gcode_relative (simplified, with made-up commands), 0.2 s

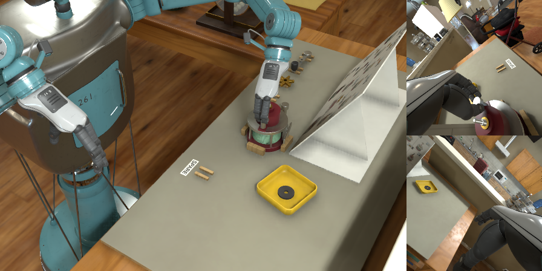R 432 -305 316, 0 0 -100, 100 0 0, 96, tips 15 -12 123, 21 106 124, 4 106 125. L 576 154 133, 1 0 -100, -30 95 0, 13, tips 16 -32 124, 24 -60 126, 7 -61 125. Base. Camera 993 -702 944, -42 60 -68, 83 55 -3

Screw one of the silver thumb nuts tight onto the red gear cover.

T2 G91 G1 X-0.1 Y-0.4 Z-0.1 A-0.4 B0.1 C-22.9 S0.3
